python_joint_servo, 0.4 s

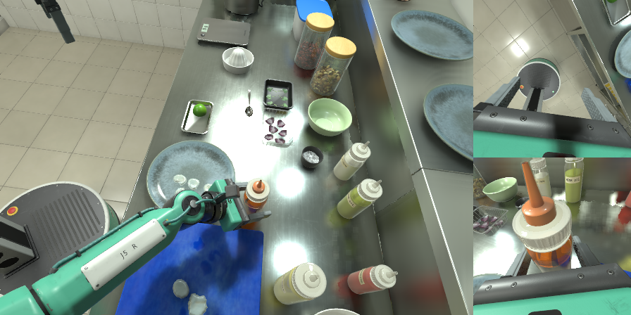R joints 40 78 -60 88 14 -26 76, 671 -654 71, 85 -25 -46, -28 -96 1, 71. L joints 103 7 -82 93 103 -98 88, 493 -91 304, 0 0 -100, 0 -100 0, 110. Torso joints 707. Camera 436 -794 672, 38 38 -84, 78 -62 7
right.servo_j([0.701, 1.356, -1.049, 1.544, 0.245, -0.445, 1.332])
right.gripper.move(0.071)
left.servo_j([1.792, 0.116, -1.437, 1.629, 1.800, -1.712, 1.544])
left.gripper.move(0.110)
torso.move(0.707)

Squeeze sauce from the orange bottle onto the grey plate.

right.servo_j([0.697, 1.353, -1.044, 1.543, 0.231, -0.446, 1.339])
right.gripper.move(0.067)
